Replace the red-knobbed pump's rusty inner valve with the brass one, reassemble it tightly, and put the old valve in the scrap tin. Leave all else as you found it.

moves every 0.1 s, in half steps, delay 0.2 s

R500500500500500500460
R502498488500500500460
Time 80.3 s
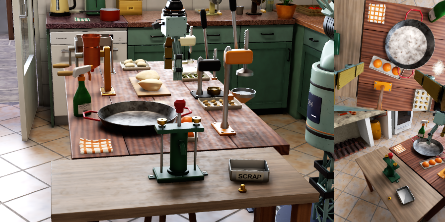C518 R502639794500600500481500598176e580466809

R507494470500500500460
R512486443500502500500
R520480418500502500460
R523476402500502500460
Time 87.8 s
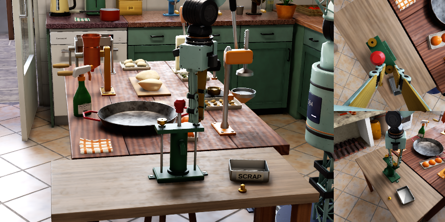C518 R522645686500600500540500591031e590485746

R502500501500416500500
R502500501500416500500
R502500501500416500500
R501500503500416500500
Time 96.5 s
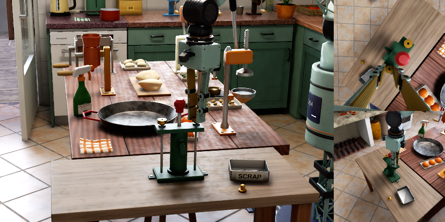C518 R522644686500600500431500572029e590484747

R500500500500536500500
R500500500500568500500
R500500500500582500500
R500500500500584500500
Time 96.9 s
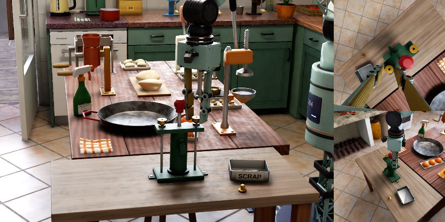C518 R522644686500600500423500564042e590484747

R500500500500584500500
R500500500500584500500
R500500500500584500500
R500500500500584500500
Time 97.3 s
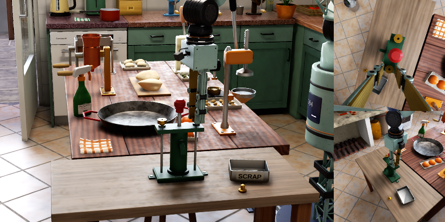C518 R522644686500600500474500597042e590484747

R500500500500584500500
R500500500498578499470
R500500500498548499500
R499500502500510500500
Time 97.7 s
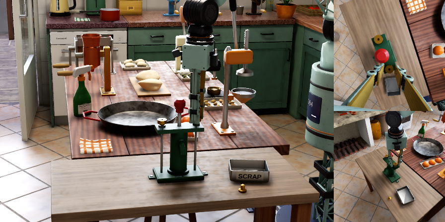C518 R522644686500600500535500594042e590484746

R500500500500464500500
R502500501500432500500
R502500501500418500500
R502500501500414500500
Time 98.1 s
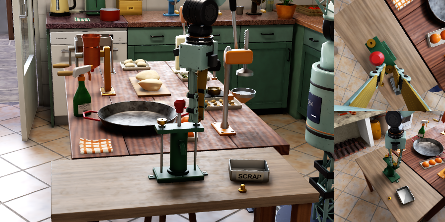C518 R522644686500600500545500589029e590484747

R502500501500414500500
R502500501500414500500
R502500501500414500500
R502500501500416500500
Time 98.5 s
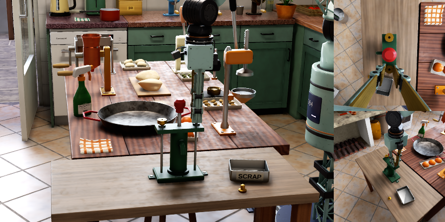C518 R522644686500600500486500599029e590484747

R502500501500416500500
R502500501500420500500
R501500503500450500500
R501500503500480500500
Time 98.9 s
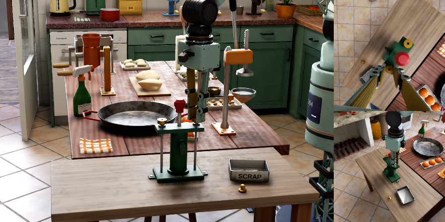C518 R522644686500600500431500572029e590484747

hold
hold
R500500500
hold
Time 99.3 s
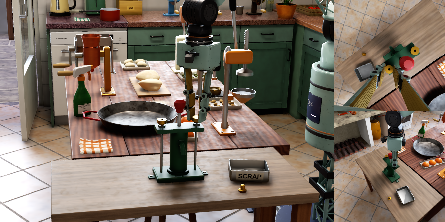C518 R522644686500600500416500555029e590484747

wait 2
R499500502500502500513
R501500503500510500500
R501500503500538500500
R500500500500568500500
R500500500500582500500
R500500500500584500500
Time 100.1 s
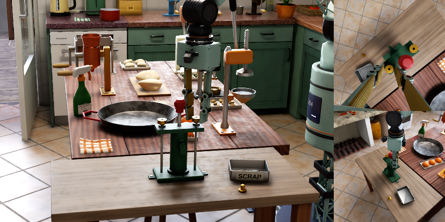C518 R522644686500600500423500564042e590484747

R501500498500584500500
R501500498500584500500
R500500500500584500500
R500500500500584500500
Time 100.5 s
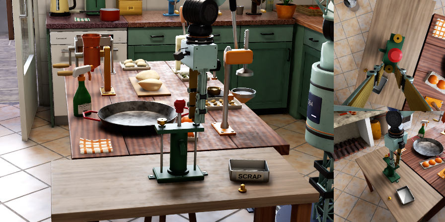C518 R522644686500600500474500597042e590484747

R500500500500584500500
R500500500500578500470
R500500500500548500500
R500500500500510500500
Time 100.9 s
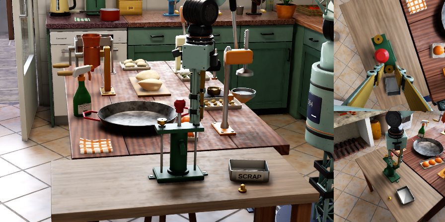C518 R522644686500600500535500594042e590484747

R500500500500464500500
R500500500500432500500
R500500500500416500500
R500500500500414500500
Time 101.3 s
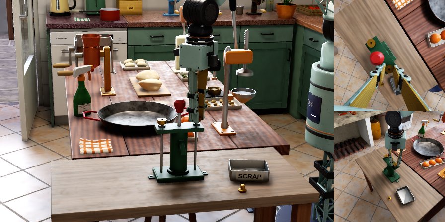C518 R522644686500600500545500589029e590484747

R500500500500416500500
R500500500500416500500
R500500500500416500500
R500500500500416500500
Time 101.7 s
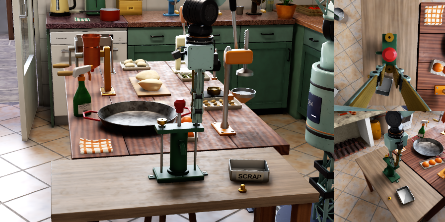C518 R522644686500600500493500600029e590484747

R500500500500416500500
R500500500500422500513
R500500500500452500500
R500500500500490500500
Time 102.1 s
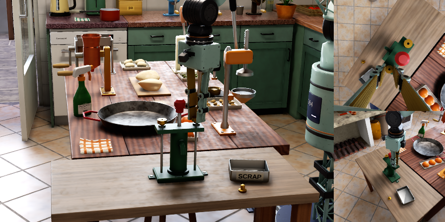C518 R522644686500600500431500572029e590484747

R500500500500536500500
R500500500500568500500
R500500500500584500500
R500500500500584500500
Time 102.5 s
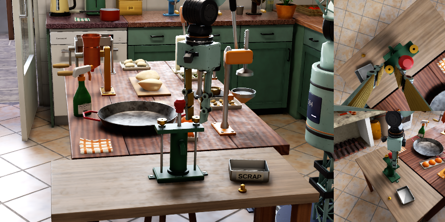C518 R522644686500600500423500564042e590484747

R500500500500584500500
R500500500500584500500
R500500500500584500500
R500500500500584500500
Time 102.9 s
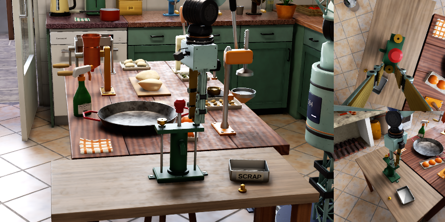C518 R522644686500600500467500594042e590484747

R500500500500584500500
R500500500500578500470
R500500500500548500500
R500500500500510500500
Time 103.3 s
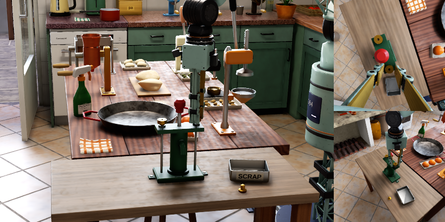C518 R522644686500600500528500596042e590484747

R500500500500464500500
R500500500500432500500
R500500500500416500500
R500500500500414500500
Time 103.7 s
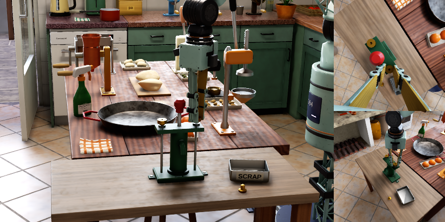C518 R522644686500600500545500589029e590484746

R500500500500414500500
R500500500500416500500
R500500500500416500500
R500500500500416500500
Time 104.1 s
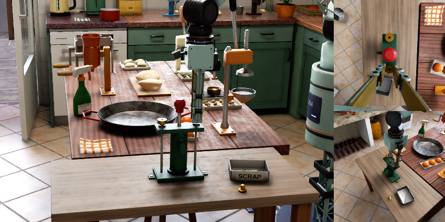C518 R522644686500600500485500599029e590484747

R500500500500416500500
R500500500500422500513
R500500500500452500500
R500500500500492500500
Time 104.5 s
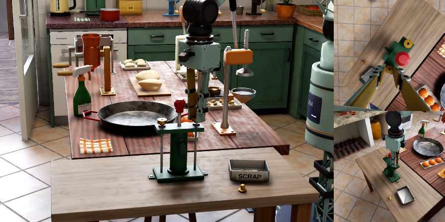C518 R522644686500600500431500572029e590484747

R499500502500536500500
R500500500500568500500
R500500500500582500500
R500500500500584500500
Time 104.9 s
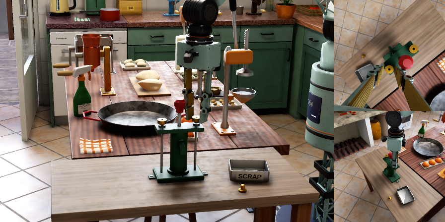C518 R522644686500600500423500564042e590484747

R500500500500584500500
R500500500500584500500
R500500500500584500500
R500500500500584500500
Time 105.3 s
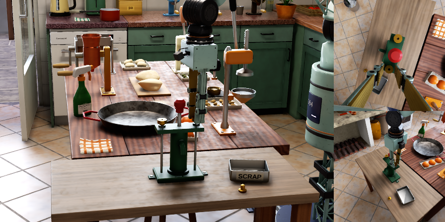C518 R522644686500600500474500597042e590484747

R500500500500584500500
R500500500500578500470
R500500500500548500500
R500500500500510500500
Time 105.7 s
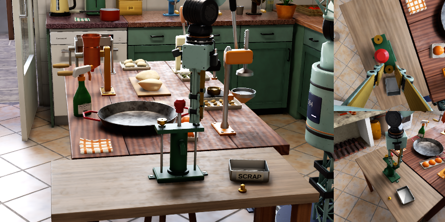C518 R522644686500600500535500594042e590484747

R500500500500464500500
R502500501500432500500
R502500501500416500500
R502500501501414498500
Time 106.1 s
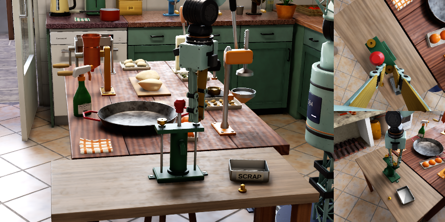C518 R522644686500600500545500589029e590484747

R502500501501414498500
R502500501500416500500
R502500501500416500500
R502500501500416500500
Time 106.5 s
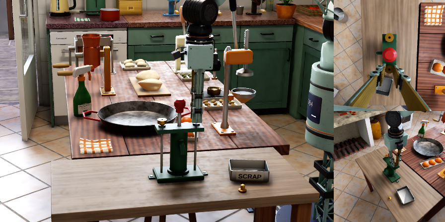C518 R522644686500600500485500599029e590484747

R502500501500416500500
R501500503500422500500
R501500503500450500500
hold
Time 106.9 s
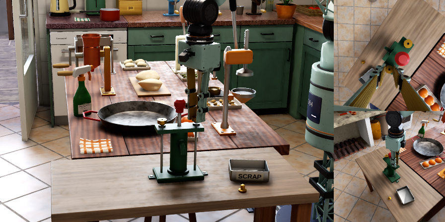C518 R522644686500600500431500572029e590484747

hold
hold
R500500500500500500500
hold
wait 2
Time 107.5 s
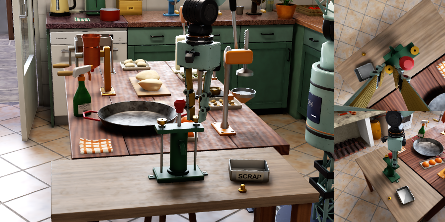C518 R522644686500600499416500555029e590484747

R499500502500502500513
R501500503500510500500
R501500503500538500500
R500500500501568498500
R499500497501582498500
R499500497500584500500
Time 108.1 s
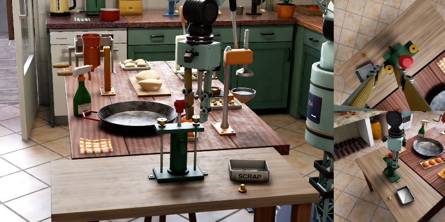C518 R522644686500600499420500559042e590484747

R502500501502584501500
R502500501500584500500
R500500500500584500500
R500498500500584500500
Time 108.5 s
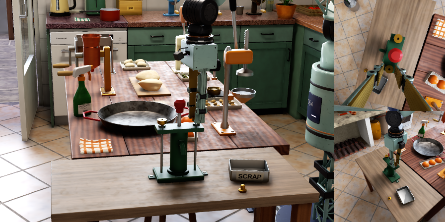C518 R522644686500600500474500597042e590484747

R500500500500584500500
R500502500500578500470
R500500500500548500500
R500500500500510500500
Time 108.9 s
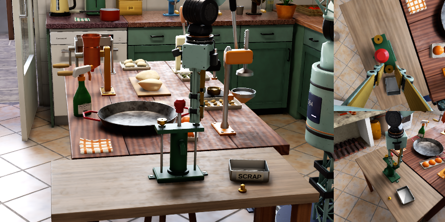C518 R522644686500600500535500594042e590484747

R500500500500464500500
R500500500500432500500
R500500500500416500500
R500500500500414500500
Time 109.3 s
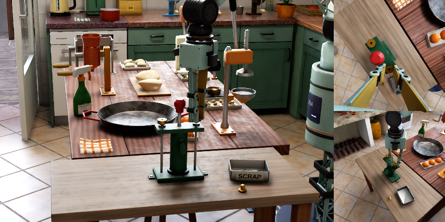C518 R522644686500600500545500589029e590484747

R500500500500414500500
R500500500500416500500
R500500500500416500500
R500500500500416500500
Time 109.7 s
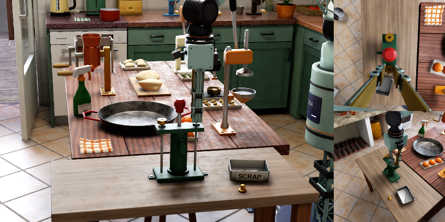C518 R522644686500600500485500599029e590484747

R500500500500416500500
R500500500500422500513
R500500500500452500500
R500500500500492500500
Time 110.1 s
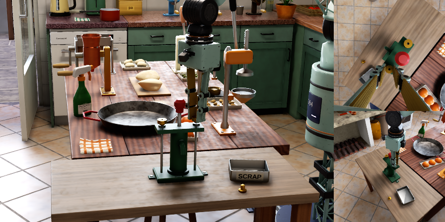C518 R522644686500600500436500577029e590484747

R500500500500536500500
R500500500500568500500
R500500500500582500500
R500500500500584500500
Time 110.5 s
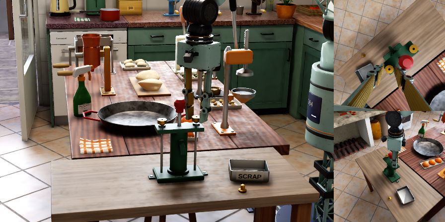C518 R522644686500600500423500564042e590484747

R500500500500584500500
R500500500500584500500
R500500500500584500500
R500500500500584500500
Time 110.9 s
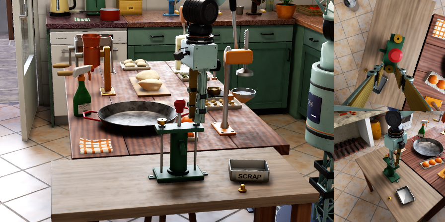C518 R522644686500600500467500594042e590484747

R500500500500584500500
R500500500500578500470
R500500500500548500500
R500500500500510500500
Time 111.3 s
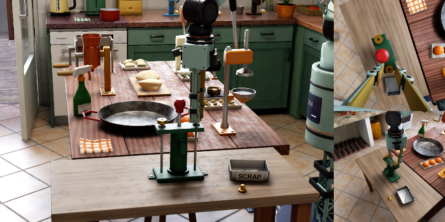C518 R522644686500600500535500594042e590484747

R500500500500464500500
R500500500500432500500
R500500500500418500500
R500500500500414500500
